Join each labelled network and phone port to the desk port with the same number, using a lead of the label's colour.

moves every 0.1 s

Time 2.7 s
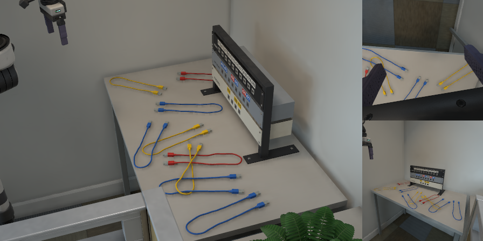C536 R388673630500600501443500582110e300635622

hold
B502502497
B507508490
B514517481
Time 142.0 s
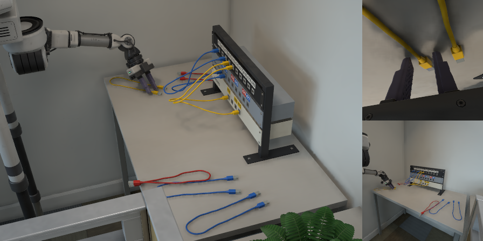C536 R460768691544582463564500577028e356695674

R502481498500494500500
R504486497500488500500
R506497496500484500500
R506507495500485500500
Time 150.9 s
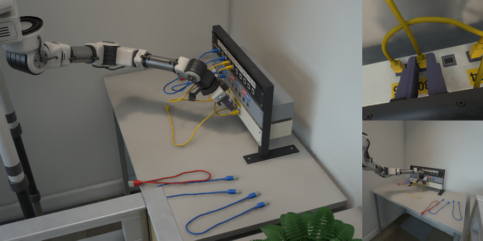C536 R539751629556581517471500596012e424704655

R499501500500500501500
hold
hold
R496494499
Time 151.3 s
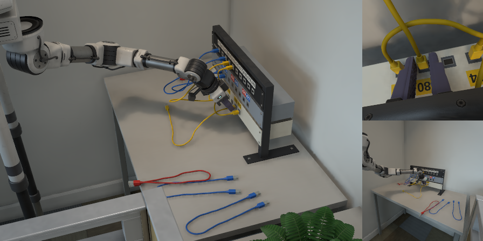C536 R539751629555581517471500596018e424704655

R488483496
R479476492500499500510
R472477488e487495512
R463481483500498501500e484497512
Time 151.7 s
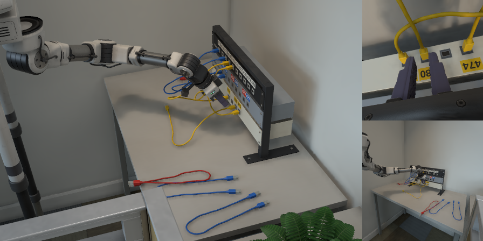C536 R531743626555581518470500595018e420703659

R453484477500497501500e481501511
R444487475499493501500e480506509
R439491479499489502500e480510507
R436498487498484503500e481513503
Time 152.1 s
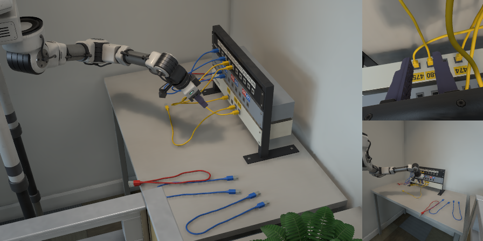C536 R509737617553582522462500592028e412705663

R435506497498478504500e480517500
R436512505497473505500e480518499
R439515510496471505500e482505504
R442517513496470505500e484490511
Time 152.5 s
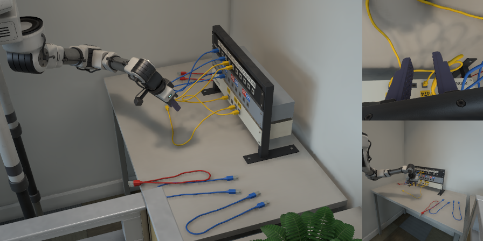C536 R483741617539586534432501574028e403710664

R445517515496469505500e485481515
R450519519496469504500e483478516
R457520524495470503500e479476516
R465522529495470503500e478474516
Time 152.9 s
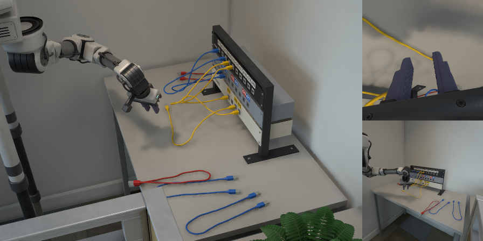C536 R463749625518589542408501539028e395702671

R474524534495470503500e480471515
R485524539495472502500e484471512
R498522542495474501500e486485507
R510516539496479500500e492500501
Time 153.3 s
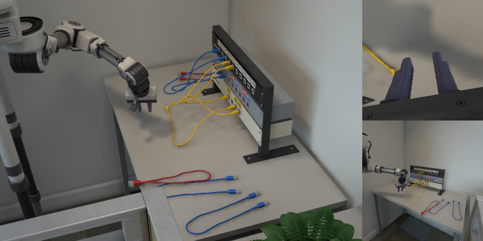C536 R456758641500592539400500499028e388692675

R521510533497485500500e502505498
R528505528498491500500e514503496
R533502524499494500500e520500496
R534500520e521499496
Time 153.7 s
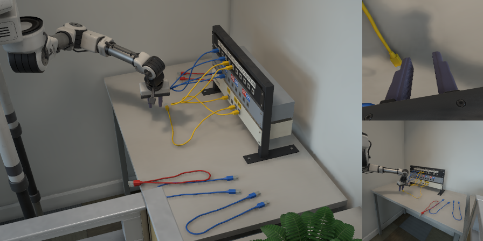C536 R467761653493593535402500483028e392693674

R531498516500498500500e520498496
R522498511e515498497
R511499506
hold
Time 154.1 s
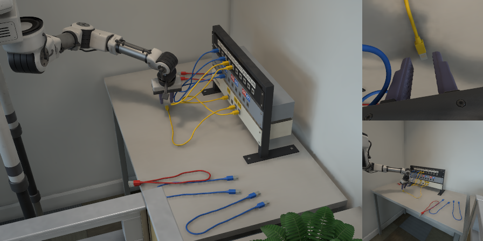C536 R476760658493593535402499481028e398693673

hold
hold
hold
hold
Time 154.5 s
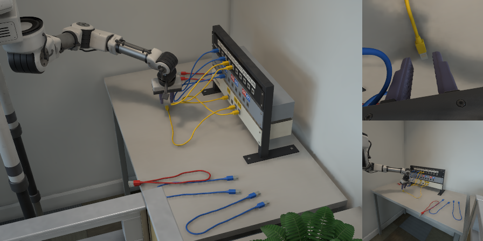C536 R476760658493593535402500481028e398693673

R500512499500499499500
R501523499
R501526500500499500500
R500521501
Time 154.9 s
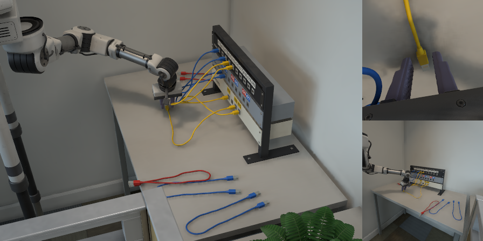C536 R476767658493593535402500480028e398697672

R499513500
Re501499500
R500504500500500500500
hold
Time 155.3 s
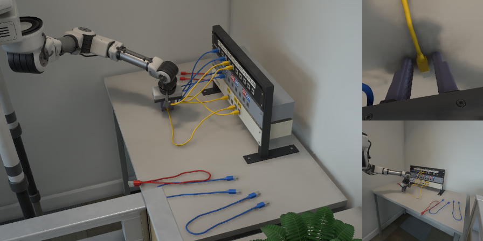C536 R476770658493593535402500479029e399697671

hold
R500503500
R500501500500500500472
hold
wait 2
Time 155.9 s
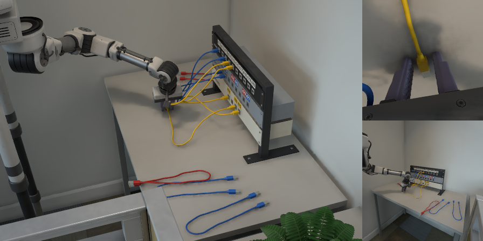C536 R476770658493593535402500479028e399697671

hold
hold
hold
hold
R491490496
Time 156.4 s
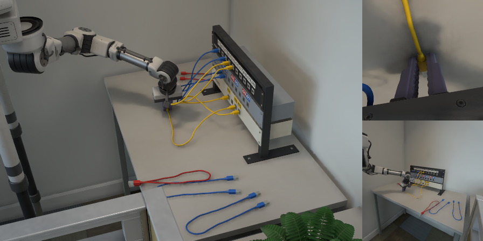C536 R476770658493593535402500479012e399697671

R481481491500501500500
R465481483500502500500e473492509
R454488475500504500500e468495508
R455489464500506500500e474497506
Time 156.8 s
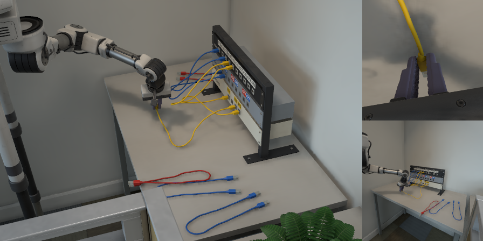C536 R463763651495593536402501483012e389695674

R464485455500509501500e489498503
R480479447500512501500e512496499
R495475443500514501500e535482499
R506473442500515501500e553472495
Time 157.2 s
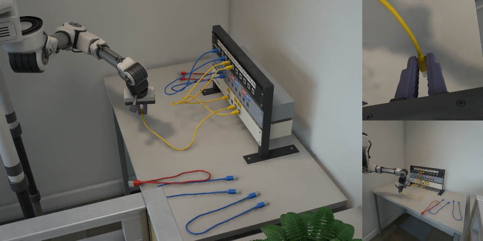C536 R454755631500593536400501499012e392692675

R510472443500516501500e559467490
R515471445499518500500e558468483
R521469448499519500500e557463478
R528468452500521500500e552469475
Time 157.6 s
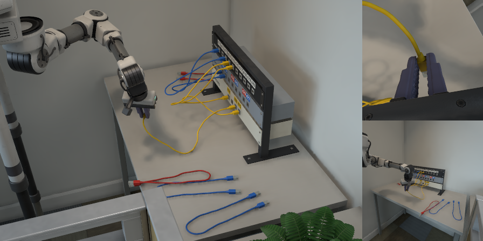C536 R460743608509593535403500523012e416677668

R534467456500523500500e544476474
R539466461500524500500e536480476
R544466465500525500500
R547466469500525500500
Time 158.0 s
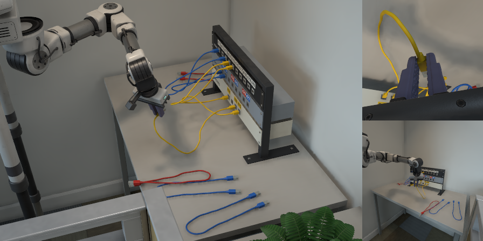C536 R476729591519593531416499555012e433668658

R550466473499524499500e520480480
R553468480499522499500e515481484
R555469488500521499500e513486485
R558472498500518499500e509489489
